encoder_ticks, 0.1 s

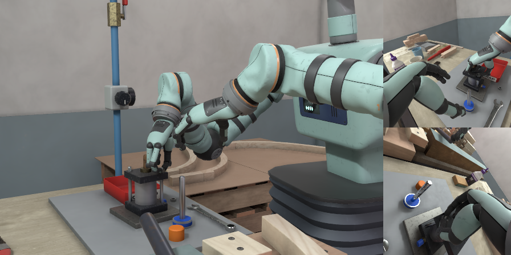R joints 50 15 -24 107 76 -117 46, 495 -8 109, -1 0 -100, 68 73 -1, 5, tips 15 25 90, 15 48 91, 5 37 62. L joints 54 76 -36 130 91 -61 85, 449 131 199, -11 -56 -82, -98 20 0, 60, tips 12 -3 105, 20 -75 105, 6 -76 105. Torso joints 222. Base. Camera 705 865 346, -30 -94 -15, -95 31 0
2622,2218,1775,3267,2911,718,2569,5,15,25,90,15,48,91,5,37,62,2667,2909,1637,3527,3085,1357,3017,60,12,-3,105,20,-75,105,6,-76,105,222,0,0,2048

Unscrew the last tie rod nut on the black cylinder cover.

2649,2231,1803,3185,3070,742,2306,0,15,33,87,17,41,88,5,37,59,2666,2908,1636,3526,3085,1357,3016,60,12,-2,105,20,-75,105,6,-76,105,222,0,0,2048
